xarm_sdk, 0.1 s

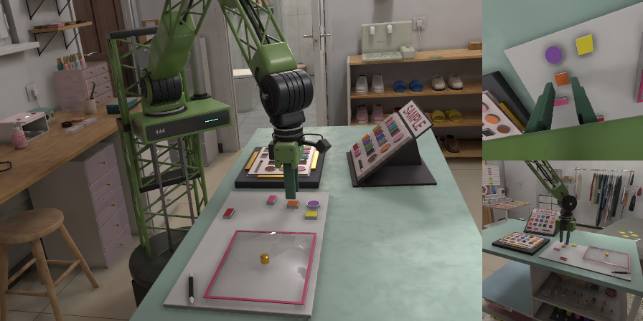R 959 20 37, 0 0 -100, 75 -66 0, 30. Base. Camera 1817 -479 495, -86 38 -34, 43 90 -10
arm.set_servo_cartesian([959.2, 20.2, 36.8, 179.8, 0.1, 48.6])
arm.set_gripper_position(243)
base.move(0.0, 0.0, 0.0)

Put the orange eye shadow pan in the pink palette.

arm.set_servo_cartesian([958.6, 20.5, 18.4, 179.8, 0.1, 48.6])
arm.set_gripper_position(278)
base.move(0.1, 0.0, 0.0)
